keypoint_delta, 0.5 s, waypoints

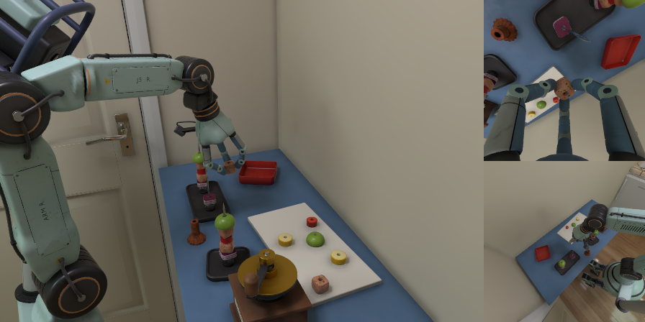R -56 439 883, 25 95 19, 68 -31 66, 28, tips 0 -23 146, 19 11 146, -18 11 146. Base. Camera 605, -2 44 90, 100 5 0

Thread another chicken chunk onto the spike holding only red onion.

R441457542504497512484506492t500505499i496498498m505497498 B500500500
